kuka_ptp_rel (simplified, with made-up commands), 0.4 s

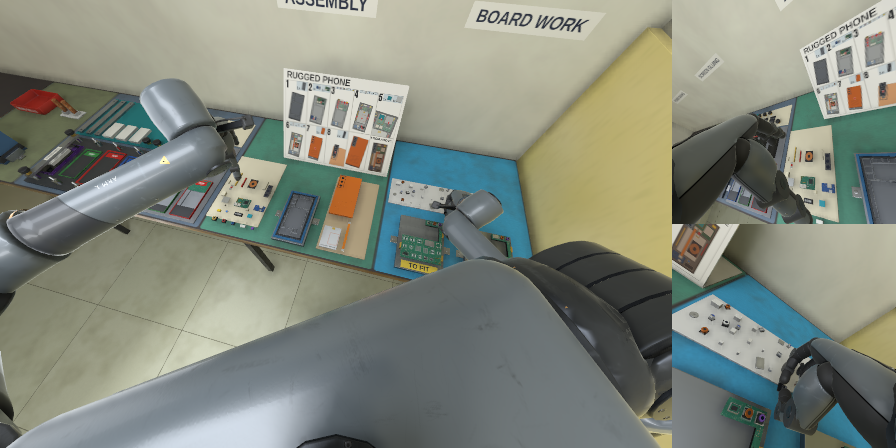R joints -36 35 3 117 1 -57 58, 348 -498 41, -1 -3 -100, 72 -69 1, 0, tips 17 35 108, 25 57 109, 6 44 65, -13 41 58. L joints 56 52 -59 118 39 -83 74, 581 78 268, 0 0 -100, -100 0 0, 96, tips 17 13 122, 29 -106 123, 6 -107 125, -18 -107 121. Torso joints 759. Base. Camera 111 -22 676, 45 -16 -88, -34 -94 0

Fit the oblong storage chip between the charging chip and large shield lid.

R: PTP_REL {A1 -14.64, A2 18.84, A3 -1.36, A4 5.38, A5 17.48, A6 25.50, A7 -21.96}
L: PTP_REL {A1 -0.09, A2 -0.03, A3 -0.10, A4 -0.03, A5 -0.15, A6 0.09, A7 0.05}
SET_torso({t1 1.2})
